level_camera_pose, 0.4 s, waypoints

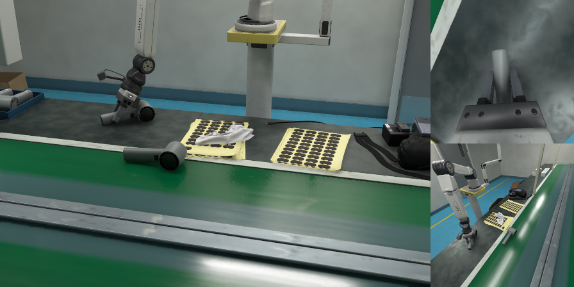R -313 562 1468, -49 83 -28, -41 7 91, 26. Camera 586, 0 41 91, 100 0 0
R422640617451583472459507591026

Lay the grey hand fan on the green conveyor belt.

R422637617451583472459507591000
